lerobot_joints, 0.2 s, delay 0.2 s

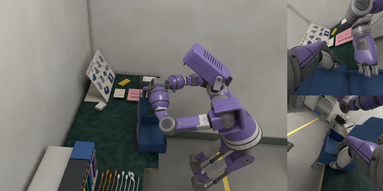R joints 44 58 -23 118 97 -64 -51, 402 -153 866, 5 24 -97, 15 96 25, 32, tips 15 23 125, 21 70 125, 4 70 125, -13 71 121. L joints 99 5 -61 94 55 -83 10, 502 -145 988, 11 6 -99, -45 90 1, 0, tips 15 -37 125, 21 -51 125, 4 -53 126, -13 -54 122. Torso joints 394. Base. Camera 479 1323 2065, 3 -82 -58, -100 -6 4
{"right_j1.pos": 44.3, "right_j2.pos": 57.7, "right_j3.pos": -22.7, "right_j4.pos": 117.9, "right_j5.pos": 97.3, "right_j6.pos": -63.8, "right_j7.pos": -50.6, "right_grip.pos": 33, "right_thumb_x.pos": 15.2, "right_thumb_y.pos": 23.5, "right_thumb_z.pos": 124.6, "right_index_x.pos": 20.8, "right_index_y.pos": 70.0, "right_index_z.pos": 125.2, "right_middle_x.pos": 4.2, "right_middle_y.pos": 70.4, "right_middle_z.pos": 125.1, "right_ring_x.pos": -12.8, "right_ring_y.pos": 71.2, "right_ring_z.pos": 121.3, "left_j1.pos": 99.2, "left_j2.pos": 5.0, "left_j3.pos": -61.0, "left_j4.pos": 94.2, "left_j5.pos": 54.7, "left_j6.pos": -82.9, "left_j7.pos": 10.4, "left_grip.pos": 0, "left_thumb_x.pos": 15.0, "left_thumb_y.pos": -36.7, "left_thumb_z.pos": 124.9, "left_index_x.pos": 20.9, "left_index_y.pos": -50.9, "left_index_z.pos": 125.4, "left_middle_x.pos": 3.9, "left_middle_y.pos": -52.9, "left_middle_z.pos": 125.9, "left_ring_x.pos": -12.8, "left_ring_y.pos": -53.9, "left_ring_z.pos": 122.3, "t1.pos": 393.7, "forward.pos": 0.0, "left.pos": 0.0, "turn_left.pos": 0.0}

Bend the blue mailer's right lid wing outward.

{"right_j1.pos": 44.7, "right_j2.pos": 57.2, "right_j3.pos": -23.8, "right_j4.pos": 117.3, "right_j5.pos": 96.4, "right_j6.pos": -64.5, "right_j7.pos": -50.3, "right_grip.pos": 35, "right_thumb_x.pos": 15.3, "right_thumb_y.pos": 23.6, "right_thumb_z.pos": 124.6, "right_index_x.pos": 20.8, "right_index_y.pos": 70.6, "right_index_z.pos": 125.9, "right_middle_x.pos": 3.2, "right_middle_y.pos": 74.5, "right_middle_z.pos": 128.1, "right_ring_x.pos": -12.7, "right_ring_y.pos": 70.6, "right_ring_z.pos": 121.2, "left_j1.pos": 100.0, "left_j2.pos": -0.7, "left_j3.pos": -63.1, "left_j4.pos": 91.4, "left_j5.pos": 42.3, "left_j6.pos": -89.7, "left_j7.pos": 33.5, "left_grip.pos": 0, "left_thumb_x.pos": 17.0, "left_thumb_y.pos": -57.5, "left_thumb_z.pos": 116.4, "left_index_x.pos": 19.9, "left_index_y.pos": -40.3, "left_index_z.pos": 121.1, "left_middle_x.pos": 4.3, "left_middle_y.pos": -46.4, "left_middle_z.pos": 122.7, "left_ring_x.pos": -12.1, "left_ring_y.pos": -49.2, "left_ring_z.pos": 120.9, "t1.pos": 393.7, "forward.pos": 0.0, "left.pos": 0.1, "turn_left.pos": 0.0}
